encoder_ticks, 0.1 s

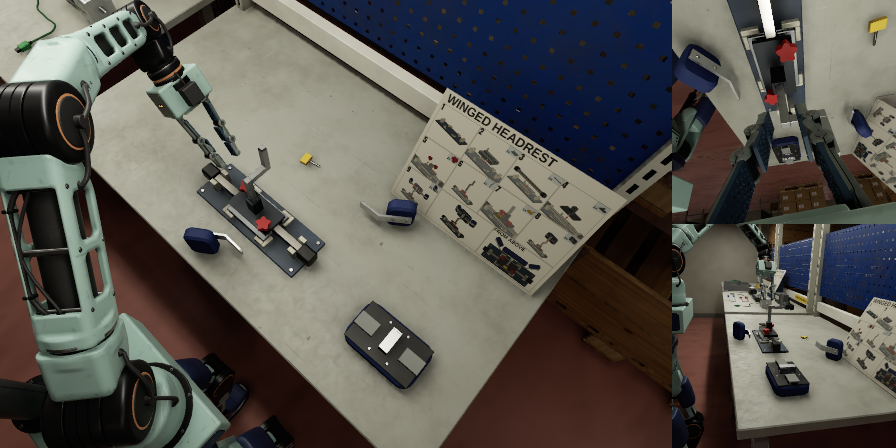R joints -49 44 -3 75 -20 84 135, 447 291 1072, 3 -52 -85, 99 10 -3, 30. Torso joints 437. Base. Camera 210 -247 1830, 33 30 -90, 68 -73 0
1492,2549,2009,2896,1820,3007,3589,30,437,0,0,2048

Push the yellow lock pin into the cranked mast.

1529,2562,2043,2867,1809,3003,3434,30,437,0,0,2048
